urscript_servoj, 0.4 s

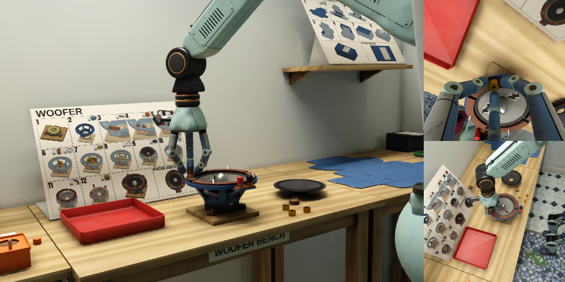R joints -20 41 83 -4 48 115, 532 195 116, 0 0 -100, -5 -100 0, 23, tips 0 -20 147, 17 10 147, -17 10 147. Torso joints 280. Base. Camera -349 746 321, 81 -57 -14, -58 -82 -3
servoj([-0.3434, 0.7158, 1.4524, -0.0640, 0.8461, 2.0083])
rq_move(213)
set_thumb([0.000, -0.020, 0.147])
set_index([0.017, 0.010, 0.147])
set_middle([-0.017, 0.010, 0.147])
set_torso([0.280])
set_base([0.000, 0.000, 0.0000])

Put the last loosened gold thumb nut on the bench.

servoj([-0.3437, 0.7165, 1.4504, -0.0652, 0.8499, 2.7748])
